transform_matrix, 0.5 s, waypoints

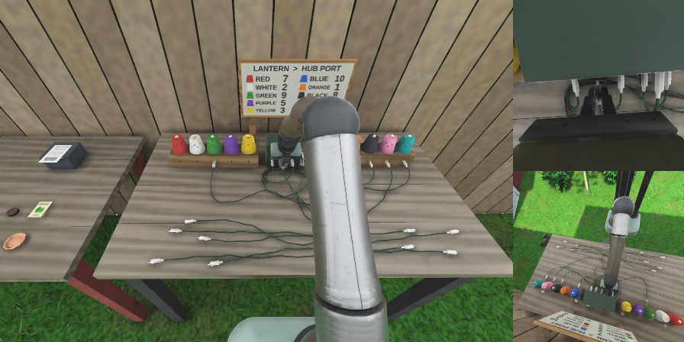R 684 40 56, 25 0 -97, 1 -100 0, 11. Base. Head 0 46. Camera 13 150 704, 70 0 -72, 0 -100 0
matrix: 0.968 0.007 0.251 0.684 0.008 -1.000 -0.003 0.040 0.251 0.005 -0.968 0.056; gripper: 0.011
base: 0.000 0.000 0.000
head: 0.000 0.799

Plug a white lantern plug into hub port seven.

matrix: 0.968 0.006 0.250 0.692 0.006 -1.000 -0.003 0.040 0.250 0.004 -0.968 0.056; gripper: 0.000
